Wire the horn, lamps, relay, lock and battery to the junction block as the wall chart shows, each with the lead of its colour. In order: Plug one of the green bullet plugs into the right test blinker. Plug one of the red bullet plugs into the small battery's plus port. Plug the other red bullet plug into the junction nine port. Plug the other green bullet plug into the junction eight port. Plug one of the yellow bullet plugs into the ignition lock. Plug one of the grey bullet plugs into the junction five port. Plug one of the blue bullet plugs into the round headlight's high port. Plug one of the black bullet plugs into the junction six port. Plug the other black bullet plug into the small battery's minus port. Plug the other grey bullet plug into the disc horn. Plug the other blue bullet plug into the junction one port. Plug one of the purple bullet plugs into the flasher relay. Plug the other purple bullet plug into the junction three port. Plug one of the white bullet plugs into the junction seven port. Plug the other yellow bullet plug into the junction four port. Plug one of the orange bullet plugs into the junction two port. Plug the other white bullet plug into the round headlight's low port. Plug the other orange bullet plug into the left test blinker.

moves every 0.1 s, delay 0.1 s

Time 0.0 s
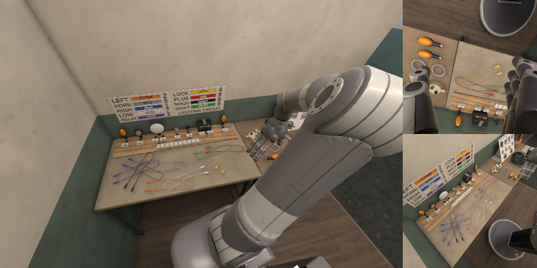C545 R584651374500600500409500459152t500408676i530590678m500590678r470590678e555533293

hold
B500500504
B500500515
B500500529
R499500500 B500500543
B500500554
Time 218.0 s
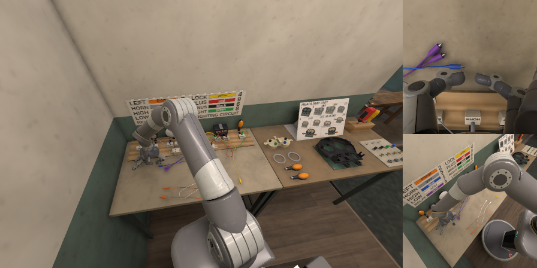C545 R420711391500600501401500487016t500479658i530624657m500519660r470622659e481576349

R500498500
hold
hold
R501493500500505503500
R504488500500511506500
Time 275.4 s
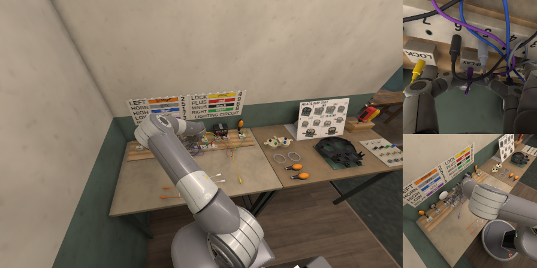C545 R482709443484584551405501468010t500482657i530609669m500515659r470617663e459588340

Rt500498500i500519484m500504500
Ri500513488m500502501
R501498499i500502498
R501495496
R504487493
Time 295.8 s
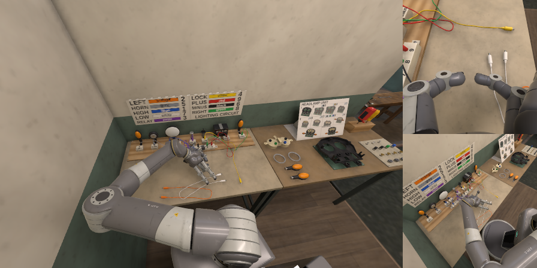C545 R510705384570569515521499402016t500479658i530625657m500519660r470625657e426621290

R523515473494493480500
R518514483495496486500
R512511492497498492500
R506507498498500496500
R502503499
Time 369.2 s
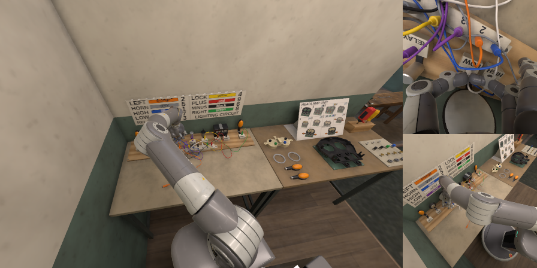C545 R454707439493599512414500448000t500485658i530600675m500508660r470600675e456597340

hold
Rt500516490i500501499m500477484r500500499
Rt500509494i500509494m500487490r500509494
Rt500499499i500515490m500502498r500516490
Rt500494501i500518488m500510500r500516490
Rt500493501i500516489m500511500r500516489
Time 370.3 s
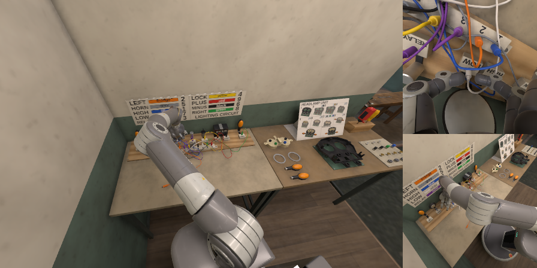C545 R454707439493599512414500448017t500479658i530624657m500519660r470624657e456597340

R506493494
R511481496499501500500
R515472494498504502500
R517471483496512504500
R513477470494520506500
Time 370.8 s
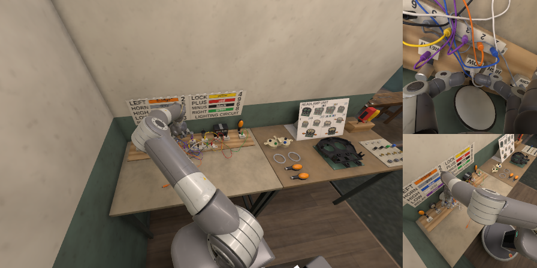C545 R459698435491599511412497453017t500479658i530624657m500519660r470624657e457590338

R503490459492525508500
R496501453490528508500
R495505452490529507500
R494505452489528508500
R494504452489528509500
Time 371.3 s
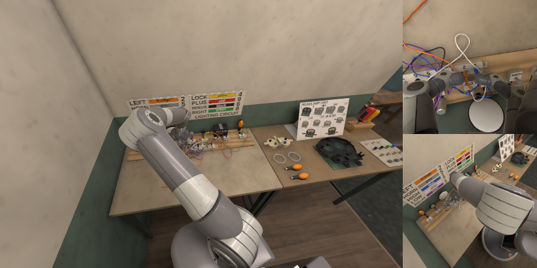C545 R459695411480598503402480504017t500479658i530624657m500519660r470625657e457575328

R495504453488528510500
R494505453487527512500
R495507455486526513500e515485500
R496509457485524515500e518490509
R496511459484521518500e522495519
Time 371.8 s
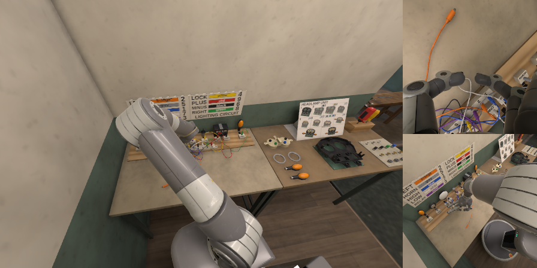C545 R456698385459591497425468558017t500479658i530624657m500519660r470625657e462563322

R497513461483519520500
R497515464482517521500
R497517467481515521500
R497519470481513520500
R496519475484510519500e527538544
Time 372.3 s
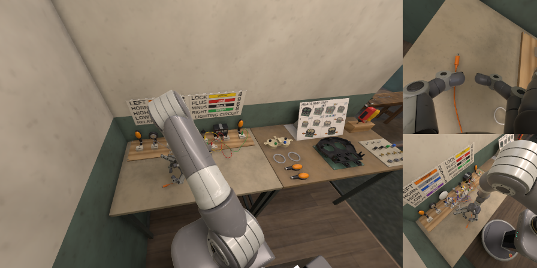C545 R453706364427567490463473589017t500479658i530624657m500519660r470625657e476567338

R496517482487507515500
R496513489491504510500
R497509494495502506500
hold
hold
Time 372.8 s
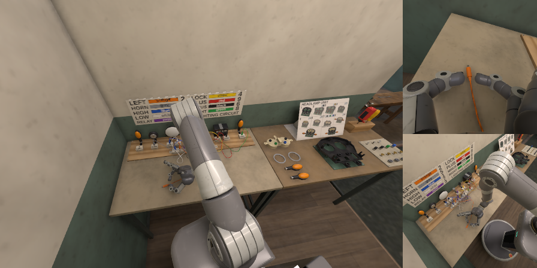C545 R450712356414549488477483596017t500479658i530624657m500519660r470625657e486582354

R495504501500496500500
R489509502500491500500
R486513502500490500500
R487514501500491500500
R492512500500494500500
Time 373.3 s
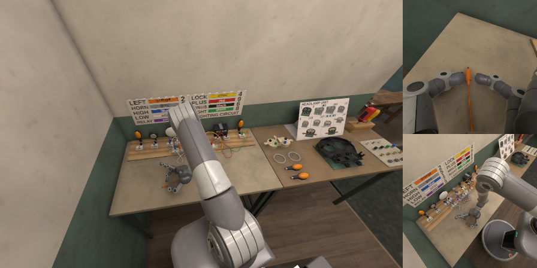C545 R446716357416549477465484592017t500479658i530624657m500519660r470625657e484586355

R496509500
R499507500
R500505500t500506500m500495500
Rt500507500
R500504501501500500500m500495500
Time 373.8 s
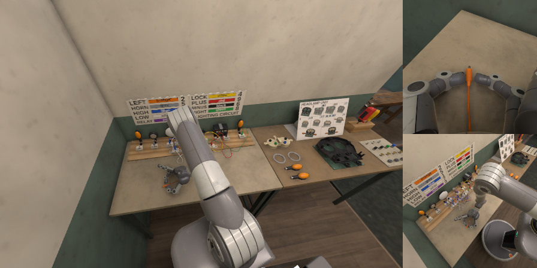C545 R444720357417549474462484591013t500481658i530624657m500517660r470625657e481591357

Rm500494500
Rt500504500m500495500
Rt500504500m500494500
Rt500502498m500495497
Rt500508494i500497502m500486491r500495505
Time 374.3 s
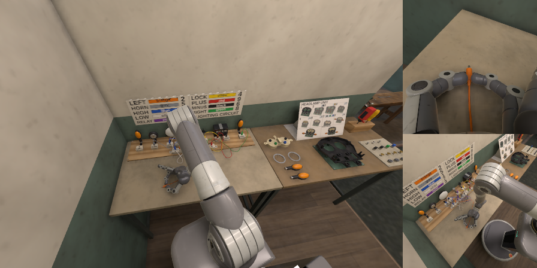C545 R444720356417550473461485591004t500484659i530624657m500512662r470625657e481591356

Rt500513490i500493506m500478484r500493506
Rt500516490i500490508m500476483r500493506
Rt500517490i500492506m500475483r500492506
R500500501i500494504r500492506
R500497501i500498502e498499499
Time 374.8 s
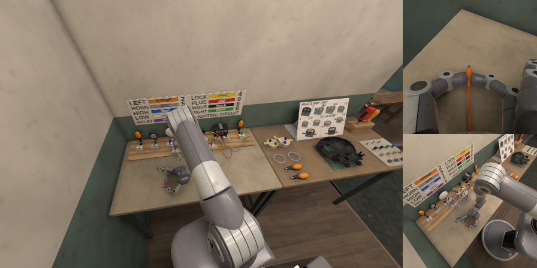C545 R444720357417550474462484591004t500484658i530610669m500511661r470620661e481591356

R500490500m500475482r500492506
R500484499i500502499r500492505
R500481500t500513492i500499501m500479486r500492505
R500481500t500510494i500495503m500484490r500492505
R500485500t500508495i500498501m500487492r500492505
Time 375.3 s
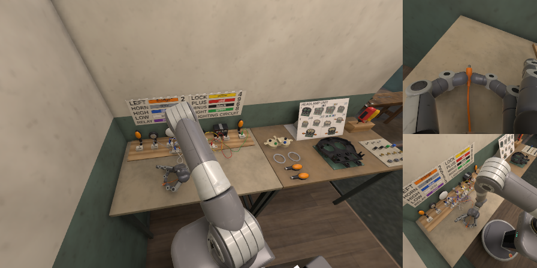C545 R444713357417549474462483591004t500484659i530608670m500511661r470608669e481585354

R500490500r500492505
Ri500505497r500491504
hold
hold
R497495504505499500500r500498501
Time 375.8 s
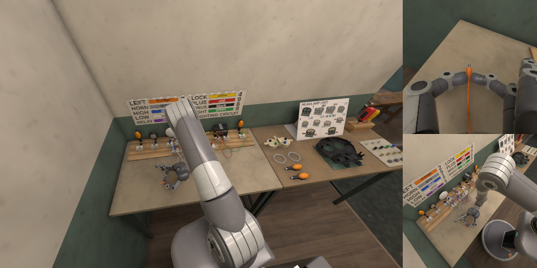C545 R444709356417549474462483591004t500484659i530606672m500511661r470596675e482581352

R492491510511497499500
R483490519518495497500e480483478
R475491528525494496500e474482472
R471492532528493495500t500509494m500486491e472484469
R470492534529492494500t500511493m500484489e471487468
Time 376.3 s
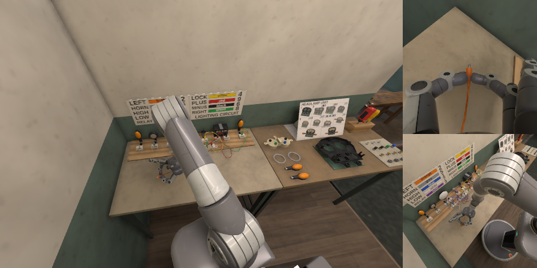C545 R435705367421559485453458577004t500484659i530607671m500511661r470595676e475574343

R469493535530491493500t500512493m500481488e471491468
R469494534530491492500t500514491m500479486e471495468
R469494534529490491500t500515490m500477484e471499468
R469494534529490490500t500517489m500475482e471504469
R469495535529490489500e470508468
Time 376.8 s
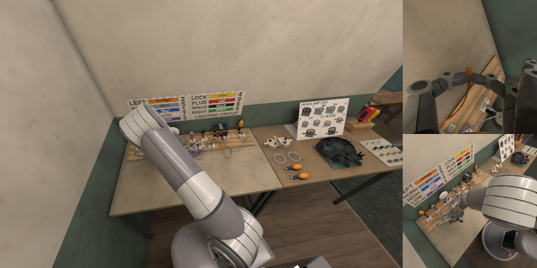C545 R419702387431572507434434535004t500484659i530607671m500511661r470595676e459571327

R469496535528489488500e470513469
R469495534527489487500e470518470
R469495534527489487500e471522470
R469495535527489486500e472527472
R469496535526489484500e473532474
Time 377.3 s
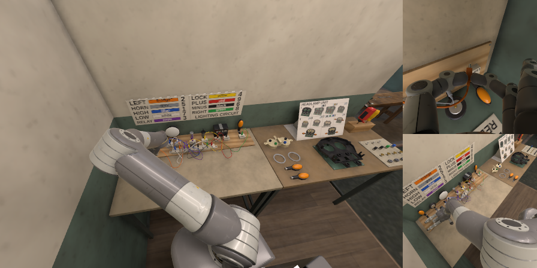C545 R402699406445577532417446485004t500484659i530607671m500511661r470595676e444579312

R469497535525489483500e475538477
R469498533524490483500
R473502529522491484500
R478505524518492486500m500474482
R486509515512495490500
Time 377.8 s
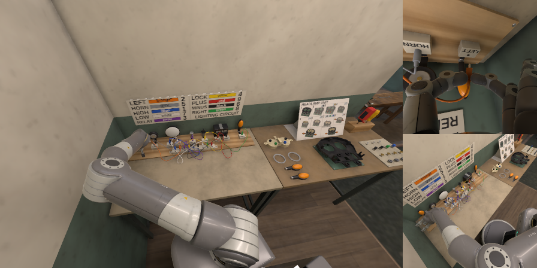C545 R386699425460574554413487453004t500484659i530607671m500511661r470595676e432598303

R493510507508497495500
R498506503
Rt500515491m500478486r500498501
R500501500t500512493i500498501m500483490r500496502
R500501500t500510494i500499501m500486492r500497501
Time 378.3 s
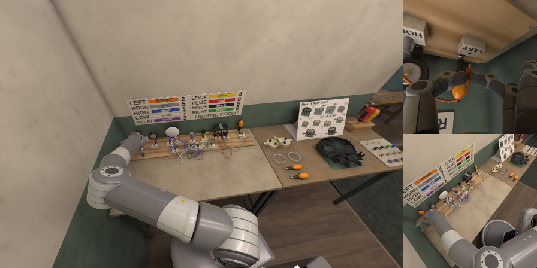C545 R383702428463571560414498448004t500484660i530607671m500511661r470594677e430607301

Rr500499500
Ri500499500r500501499
Ri500500499r500502499
R500502499502500500500i500499500r500502499
R501504499504500500500i500496502
R501505499506500500500t500511493i500493503m500485491r500502500
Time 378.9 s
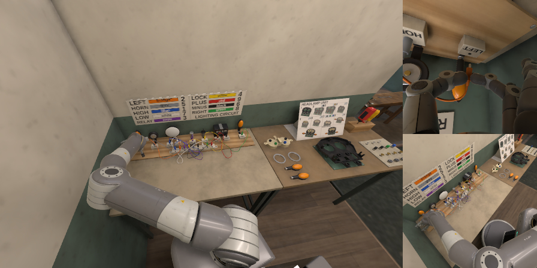C545 R383702428463570560414499448004t500484660i530605671m500511661r470593677e429608300

R500505499506500500500t500510493i500494503m500486492r500501500
R500505499505500500500t500511493i500495502m500485491
R501505500t500510493i500495502m500486492
R501506500
R500507501
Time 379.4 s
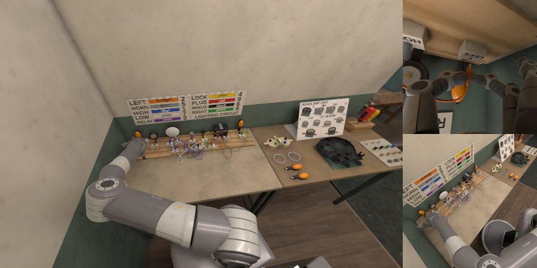C545 R384705428463565566414503448004t500484660i530597675m500511661r470594676e427616295

R500507500
R500506500
R500504500
hold
R500502500t500511493m500485491
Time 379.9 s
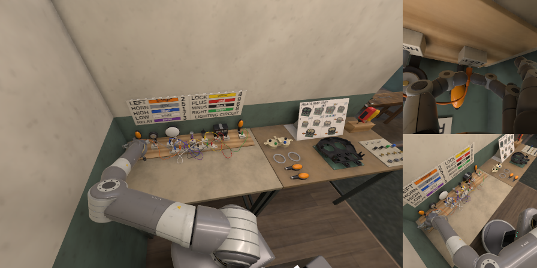C545 R384708428463565566414503448004t500484660i530594676m500511661r470594676e427618296

R500503500t500513492m500483490
R500504500t500514491m500480488
R500505500t500516490m500478486
R500507500t500517489m500476484
R500508500t500519487m500474482
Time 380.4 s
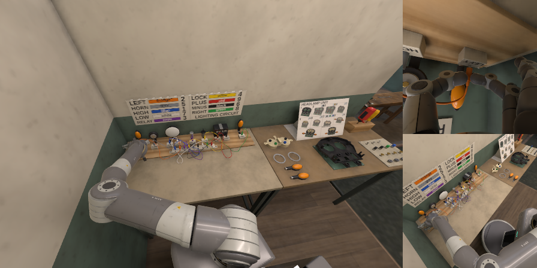C545 R383709428463565567414503448004t500484660i530594676m500511661r470594676e427619296

R500509499
R500511499
R500511499m500475484
R499511499
Re500506502
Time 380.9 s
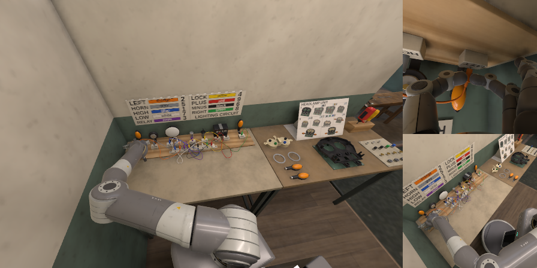C545 R384710428463564567414504449003t500483661i530594676m500509658r470594676e427620296

Rm500477488
R499504500t500515490m500481489
R499500500
R499498500t500516489
Rm500481488
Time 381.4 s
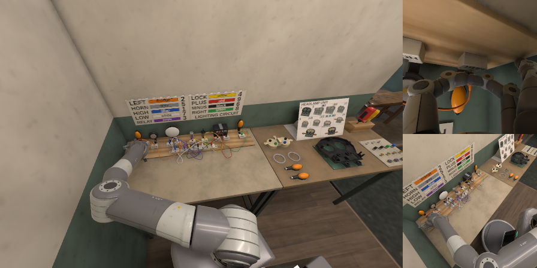C545 R384711428462565566414502448000t500487658i530594676m500504656r470594676e427620296

hold
hold
R499500500498501499500t500516489i500501500r500501499
R499498500496501498500t500509493i500509496m500490494r500510495
R499497500495500498500t500498498i500520489m500506501r500517491e504484513
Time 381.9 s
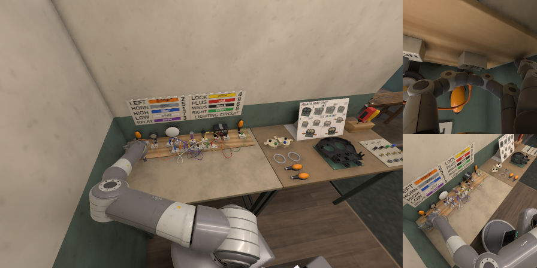C545 R384710428463566565414503449000t500487659i530594676m500504656r470594676e428618297

R500496500494500498500t500491501i500528482m500516504r500526484
R500496500494500498500t500491501i500522484m500516504r500517489
R499496501495500498500t500493500m500513503r500513490
R497497501496500499500m500506501r500514488
R495497501i500505496m500502500r500516487
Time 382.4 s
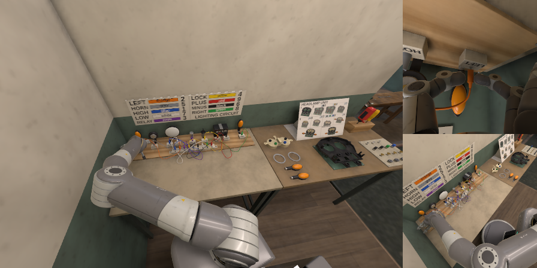C545 R384709428466573559414501449017t500479659i530621660m500519660r470612667e430610304

Ri500505496r500516487
R495498499t500507500m500495500r500513490
Rt500506500r500511491
R494498498t500505500r500510491
Rt500503500m500495500
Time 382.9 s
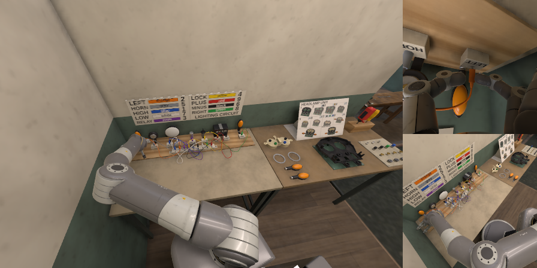C545 R384709429466575558414501448013t500482658i530624657m500518660r470614666e431610305

Rt500503500m500495500
Rt500503500m500495500
Rt500499500m500499500r500512491
Rt500505497i500498501m500490495r500509494
Rt500511493i500495505m500481489r500503499
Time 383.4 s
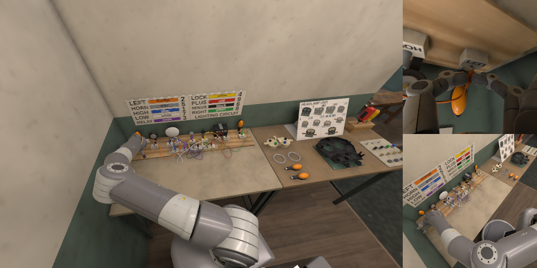C545 R384709429466574557415501448006t500484659i530625657m500513661r470613666e431610306

Rt500516490i500493506m500476484r500496502
R496499498t500516490i500492506m500477485r500497502
R498500498t500514493i500492506m500482489r500497502
R500502498t500513493i500492506r500494503
Rt500513492i500492505m500481488r500495502
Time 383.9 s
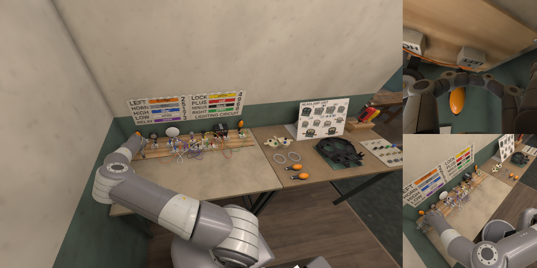C545 R383709428465574557415500448000t500489656i530615665m500506656r470607671e431609305

R501501499t500514492i500492505r500496502
Ri500492505m500480488r500494503
Rt500513492i500492505m500481488r500493503
Rt500509494i500492505m500486491r500491504
Rt500505496i500492504m500490495r500492504
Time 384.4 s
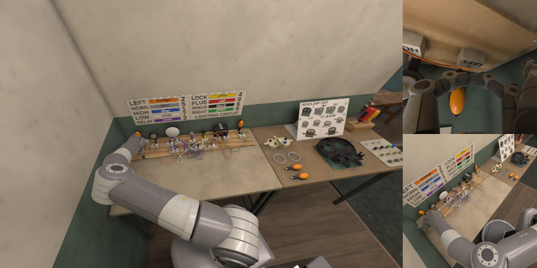C545 R383709428466574557414500449000t500490657i530604672m500506657r470598675e431609305

R501494500499500500500t500502497i500499500m500494496r500500501
R503486499498500499500t500495499i500513492m500504500r500516492
R511475498494500498500t500489501i500521486m500514502r500523487
R519467496489501497500t500488501i500517489m500516503r500521487
R528466495484502495500t500491501i500515489m500512502r500515490
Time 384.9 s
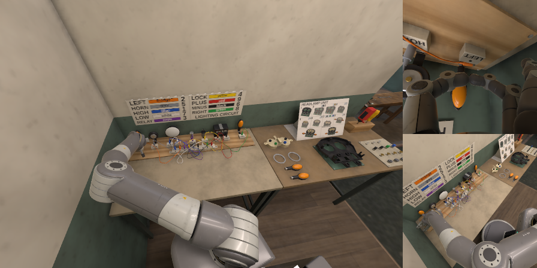C545 R385703427467577554414499449002t500485656i530609669m500510658r470605671e432603305

R536471493480502493500t500496500m500505501r500511491
R541484493477502492500t500499500i500507495m500500501r500508493
R544501492476503491500t500501500m500499500
R542518492477503491500t500501501
R537532493480502492500m500499500r500505496
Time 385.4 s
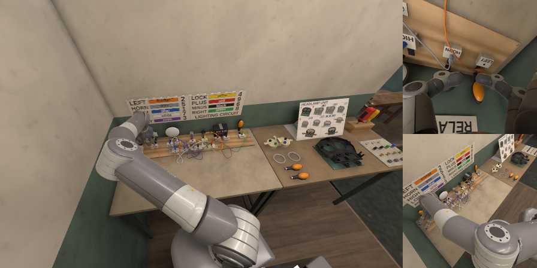C545 R405692422479595524412492454021t500477657i530625657m500521660r470621660e440591316

R529538495484502494500t500501501m500499500
R521537496487502495500t500501500r500503497
R513528497492501497500t500501500m500499500r500501499
R507519498496500499500t500501500m500499500
R503510499498500499500m500499500
